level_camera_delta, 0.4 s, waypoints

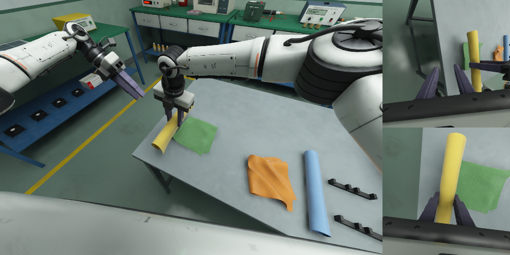R -70 408 354, -9 99 11, 89 13 -43, 38. L -230 355 459, 57 81 -12, 74 -57 -35, 42. Base. Head 8 52. Camera 1294, 0 79 62, 100 0 0

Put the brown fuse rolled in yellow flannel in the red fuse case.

R516469493500500500490 L500500500500500500500 B500500500
